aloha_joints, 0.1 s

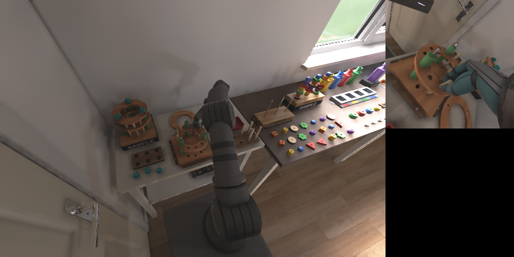R joints 8 57 -25 64 51 93 -139, 510 -90 124, 0 4 -100, -18 98 4, 4, tips 13 32 104, 20 48 105, 6 49 105. Torso joints 576. Base. Camera 13 132 744, 61 -22 -76, -34 -94 0
[0.148, 0.989, -0.439, 1.114, 0.883, 1.626, -2.434, 0.05, 0.013, 0.032, 0.104, 0.020, 0.048, 0.105, 0.006, 0.049, 0.105, 0.576, 0.000, 0.000, 0.000]

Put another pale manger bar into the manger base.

[0.147, 0.991, -0.440, 1.117, 0.885, 1.622, -2.437, 0.00, 0.013, 0.035, 0.103, 0.020, 0.047, 0.105, 0.006, 0.047, 0.105, 0.576, 0.000, 0.000, 0.000]
